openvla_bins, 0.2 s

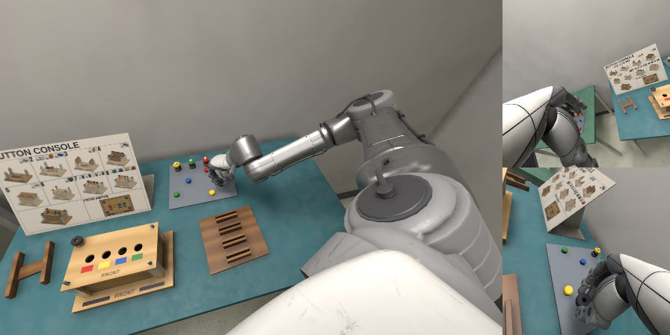R -116 55 808, 0 68 73, -86 -38 34, 18, tips 15 31 134, 26 65 136, 7 66 135, -11 44 67. L -610 209 -9, 0 68 73, 62 58 -54, 104, tips 9 10 133, 25 -112 135, 7 -113 135, -11 -113 131. Base. Head -38 47. Camera 1516, 0 -68 -73

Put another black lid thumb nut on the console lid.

113 114 92 128 128 128 8 128 131 127 127 127 127 128 127 127 128 128 127 128 128 128 128 128 128 255 128 128 128 128 128 128 128 128 128 128 128 128 128 128 128 128 128
